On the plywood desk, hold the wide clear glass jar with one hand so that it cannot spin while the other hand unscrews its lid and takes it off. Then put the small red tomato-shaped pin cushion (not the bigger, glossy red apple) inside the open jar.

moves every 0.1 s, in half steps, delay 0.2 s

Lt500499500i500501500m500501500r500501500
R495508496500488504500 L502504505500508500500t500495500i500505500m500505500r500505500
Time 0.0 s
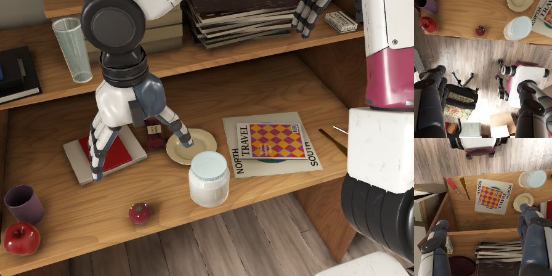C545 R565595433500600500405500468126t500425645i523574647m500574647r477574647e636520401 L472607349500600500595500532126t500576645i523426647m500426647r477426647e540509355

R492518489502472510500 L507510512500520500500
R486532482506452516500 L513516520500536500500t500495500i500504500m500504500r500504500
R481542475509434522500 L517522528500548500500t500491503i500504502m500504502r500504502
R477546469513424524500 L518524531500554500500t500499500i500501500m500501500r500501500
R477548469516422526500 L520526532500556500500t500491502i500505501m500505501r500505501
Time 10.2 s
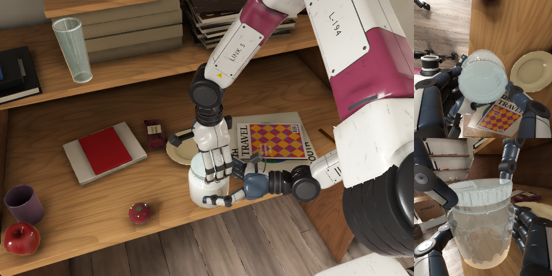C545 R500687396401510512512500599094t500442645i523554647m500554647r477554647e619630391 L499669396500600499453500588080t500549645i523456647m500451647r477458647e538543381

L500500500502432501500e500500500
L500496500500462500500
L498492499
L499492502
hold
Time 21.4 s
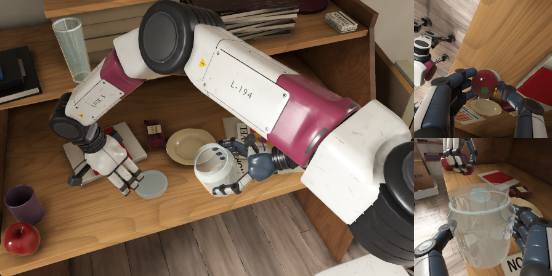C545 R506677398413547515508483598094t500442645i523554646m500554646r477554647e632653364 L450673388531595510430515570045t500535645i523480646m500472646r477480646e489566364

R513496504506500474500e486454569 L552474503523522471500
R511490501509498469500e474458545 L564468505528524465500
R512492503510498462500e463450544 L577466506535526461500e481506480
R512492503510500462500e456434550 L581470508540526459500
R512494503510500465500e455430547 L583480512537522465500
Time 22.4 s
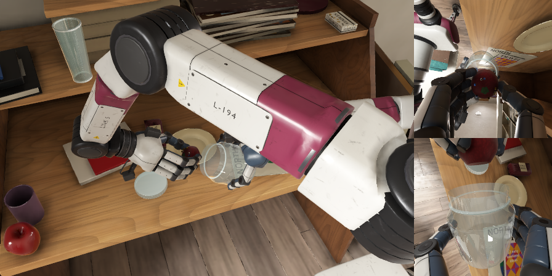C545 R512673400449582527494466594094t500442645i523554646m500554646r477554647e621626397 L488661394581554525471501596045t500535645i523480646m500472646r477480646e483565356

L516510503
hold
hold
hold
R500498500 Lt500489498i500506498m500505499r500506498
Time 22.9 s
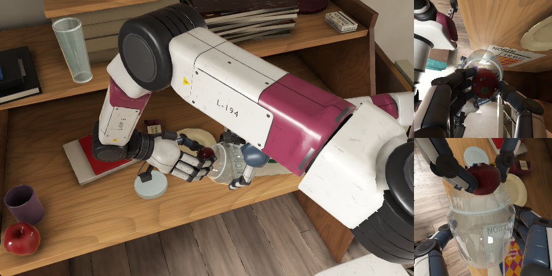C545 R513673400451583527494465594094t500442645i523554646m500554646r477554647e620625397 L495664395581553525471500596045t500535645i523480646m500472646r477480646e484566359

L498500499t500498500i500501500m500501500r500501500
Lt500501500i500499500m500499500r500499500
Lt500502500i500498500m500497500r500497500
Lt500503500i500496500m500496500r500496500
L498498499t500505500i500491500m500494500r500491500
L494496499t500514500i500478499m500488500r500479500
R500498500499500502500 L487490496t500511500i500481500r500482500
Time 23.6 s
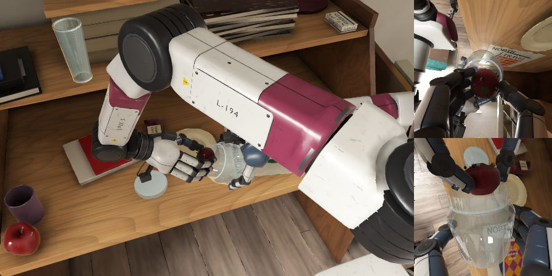C545 R513673400451583527494465594094t500442645i523554646m500554646r477554647e620625397 L495664395581553525470500596051t500538645i523477647m500469647r477477647e484566358

R496498498497500510500e511498510 L473480491501500503500t500506500i500488500
R495500497494500522500e523500518 L461470488498500508500t500499500i500496500
R491502496491500531500 L461464488496500518500t500496500m500499500
R487504496487500540500 L465462490490502529500
R485506495485500544500 L469458491488502534500
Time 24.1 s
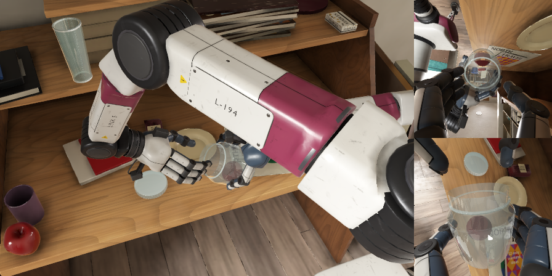C545 R512674400444579526497467594094t500442645i523554646m500554646r477554647e622625399 L489660394579555525470500596072t500548645i523458647m500458647r477458647e483563357

R484506492485498544500e544566459 L470458492490500535500
R485506490488498539500e538602400 L475464492492500530500
R491512496491500531500e525600381 L481468493492500525500
R494518499492502530500e517562415 L485472495491500522500
R490520497492502534500e512532452 L486472497492500521500
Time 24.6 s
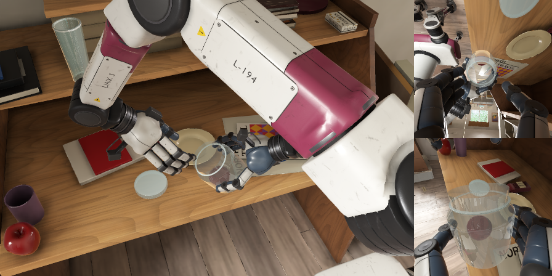C545 R506675398419557516505480598094t500442645i523554646m500554646r477554647e633641389 L480651391561577519470499596069t500545645i523458647m500458647r477458647e491545358

R485524495489502541500e507520463 L487474496493502519500
R482528491487500545500e496510476 L491484496496502513500
R480532490487500545500 L496494498
R483534494490502535500
R491530500492502525500
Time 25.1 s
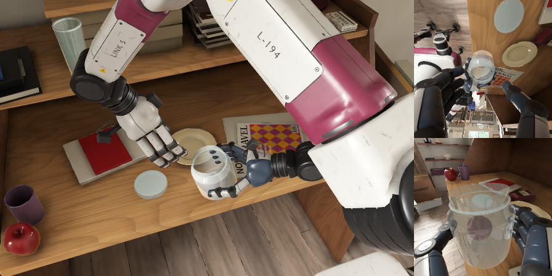C545 R503680397405529512510492599094t500442645i523554646m500554646r477554647e635650376 L476644390546588514471500596069t500545645i523458647m500458647r477458647e500535360

R497520501
R499512502498500504500
R500506500
hold
hold
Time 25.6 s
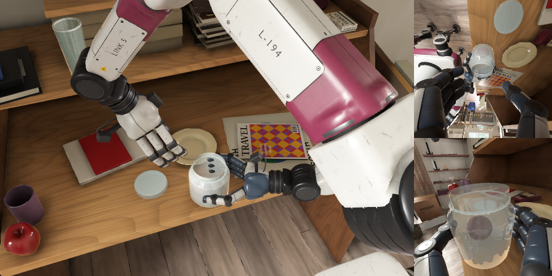C545 R500686396401510512512500599094t500442645i523554646m500554646r477554647e629646378 L476644390546588514471500596069t500545645i523458647m500458647r477458647e500535360

Rt500538498i500482500m500482500r500484500
R503502499t500516501i500493500m500493500r500493500
Rt500499500i500501500m500501500r500501500
Rt500498500i500502500m500502500r500501500
R507500499t500497499i500502500m500502500r500502500
R514500498t500496499i500503500m500503500r500503500
R526498497t500490499i500510500m500510500r500511500
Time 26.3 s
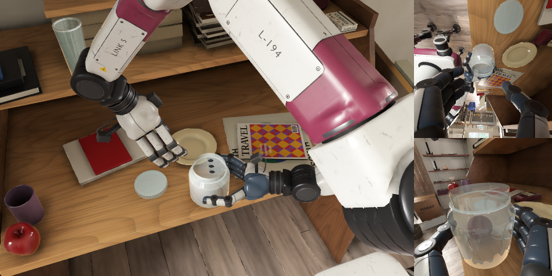C545 R500687396401510512512500599098t500441645i523556646m500556646r477556647e629646378 L476644390546588514471500596069t500545645i523458647m500458647r477458647e500535360

R538494496t500484500i500517500m500517500r500516500
R556490494t500489501i500514500m500514500r500513500
R573480491i500508500m500508500r500508500
R580466490t500497500
R576452490
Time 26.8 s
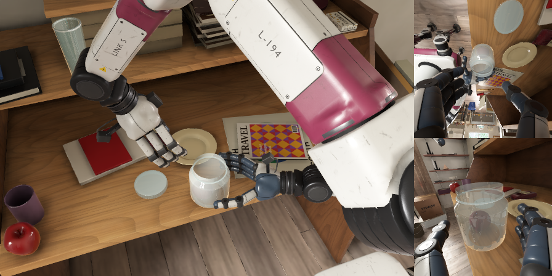C545 R509686395401511512512500599126t500427645i523572646m500572646r477571647e640650378 L476644390546588514471500596069t500545645i523458647m500458647r477458647e500535360

R560452491
R541458493
R521474497501500503500
hold
hold
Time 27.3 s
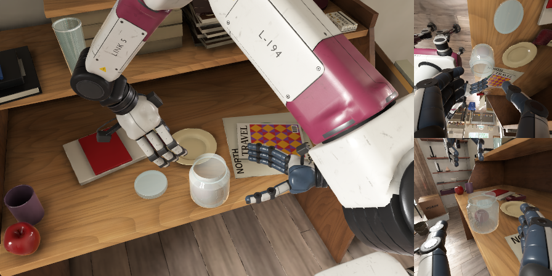C545 R527675393401511512512500599126t500424645i523574646m500574646r477574647e662656372 L476644390546588514471500596069t500545645i523458647m500458647r477458647e500535360

hold
hold
hold
hold
hold
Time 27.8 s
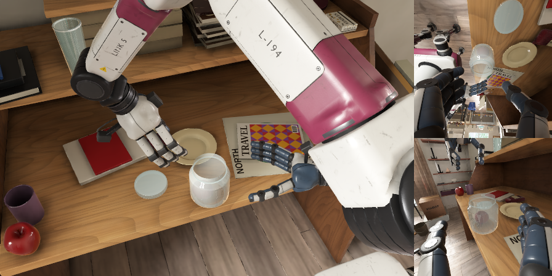C545 R528674393401510512512500599126t500424645i523574646m500574646r477574647e663656372 L476644390546588514471500596069t500545645i523458647m500458647r477458647e500535360

hold
hold
hold
hold
hold
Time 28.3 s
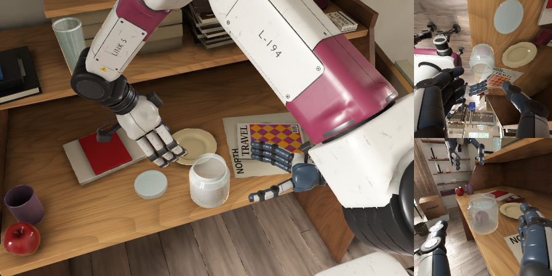C545 R528674393401510512512500599126t500424645i523574646m500574646r477574647e663656372 L476644390546588514471500596069t500545645i523458647m500458647r477458647e500535360

done
